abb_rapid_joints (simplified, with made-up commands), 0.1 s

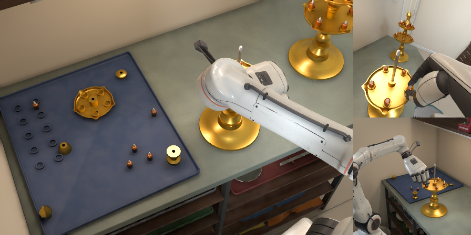R joints -16 -20 113 -80 114 85, 439 -74 224, 28 -11 -95, -20 -98 6, 3, tips 21 48 176, 23 80 178, 9 64 89, -15 61 79, -31 59 72. Torso joints 283. Base. Camera -40 506 1182, 46 -34 -82, -60 -80 -1
MoveAbsJ [-15.8,-20.4,112.9,-80.4,113.6,85.0], v10, fine, tool0;
g_MoveTo 2.9;
Set_thumb [21.4,47.9,176.3];
Set_index [23.1,79.7,178.0];
Set_middle [9.5,64.4,89.3];
Set_ring [-14.7,60.6,79.5];
Set_little [-31.2,59.3,72.1];
Set_torso [282.8];
Set_base [0.0,0.0,0.0];

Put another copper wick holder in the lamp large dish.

MoveAbsJ [-15.5,-20.3,112.9,-80.2,113.4,85.0], v20, fine, tool0;
g_MoveTo 0.0;
Set_thumb [22.6,59.9,173.1];
Set_index [24.5,68.5,174.2];
Set_middle [9.4,64.5,89.1];
Set_ring [-15.0,61.1,79.1];
Set_little [-30.5,59.2,72.0];
Set_base [-0.1,0.1,0.0];
